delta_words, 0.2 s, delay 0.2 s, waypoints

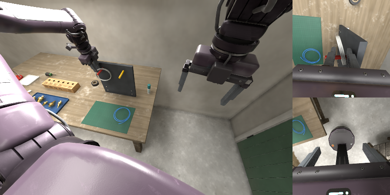R 160 226 201, 0 100 0, 90 0 -43, 110. L -317 398 568, 4 99 16, 22 -17 96, 28. Base. Camera 1483, 0 77 63, 100 0 0

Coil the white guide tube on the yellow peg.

R near 1 tipaway 0 L down 17 away 1 tipaway 0 B500500500
